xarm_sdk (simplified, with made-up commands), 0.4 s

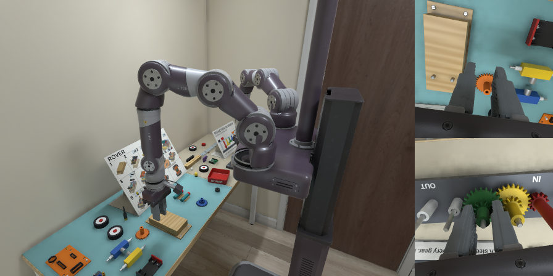R 339 -442 62, 0 0 -100, -12 99 0, 23. L 359 308 126, 0 0 -100, 0 100 0, 23. Base. Camera -106 752 684, 46 -80 -38, -87 -50 -1
right.set_servo_cartesian([338.6, -442.0, 62.0, -179.9, 0.0, -173.2])
right.set_gripper_position(206)
left.set_servo_cartesian([359.5, 307.5, 126.1, -179.9, -0.2, 179.7])
left.set_gripper_position(211)
base.move(0.0, 0.0, 0.0)

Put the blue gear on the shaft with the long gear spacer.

right.set_servo_cartesian([339.2, -442.4, 70.7, -180.0, 0.1, -173.2])
left.set_servo_cartesian([385.6, 318.4, 124.3, -180.0, -0.2, 179.7])
left.set_gripper_position(811)
base.move(0.1, -0.1, 0.0)
